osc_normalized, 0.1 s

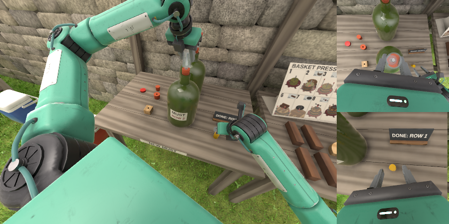R 549 38 94, 48 28 -83, 51 -86 0, 54. L 576 281 373, 52 2 -86, 5 -100 0, 36. Camera 119 48 579, 56 40 -72, 58 -81 0

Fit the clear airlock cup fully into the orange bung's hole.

[0.009, 0.007, -0.014, 0.000, 0.000, 0.000, 0.02, 0.005, -0.001, -0.016, 0.000, 0.000, 0.000, 0.51]
